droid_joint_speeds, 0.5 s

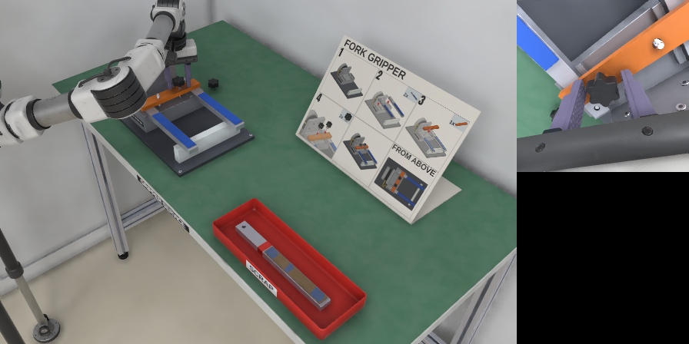R joints 36 110 -88 98 -70 90 160, 729 135 94, 0 0 -100, -99 12 0, 43. Torso joints 593. Base. Camera 438 -1140 949, 28 68 -68, 92 -38 0

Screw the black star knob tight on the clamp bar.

[-0.01, -0.11, 0.10, 0.00, -0.10, 0.11, -1.25, 0.61, 0.000, 0.000, 0.000, 0.000]
